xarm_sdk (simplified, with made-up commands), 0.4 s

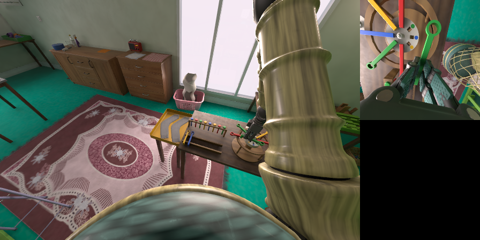R 541 -528 214, 1 0 -100, -77 63 0, 11. Base. Head -8 46. Camera 130 -11 871, 69 -10 -72, -14 -99 0
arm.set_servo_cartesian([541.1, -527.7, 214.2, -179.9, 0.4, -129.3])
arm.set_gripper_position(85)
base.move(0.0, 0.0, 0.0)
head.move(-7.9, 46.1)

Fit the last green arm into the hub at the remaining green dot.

arm.set_servo_cartesian([506.3, -619.1, 201.7, -179.5, -0.1, -158.3])
arm.set_gripper_position(3)
base.move(-0.1, 0.0, 0.0)
head.move(-7.8, 46.1)
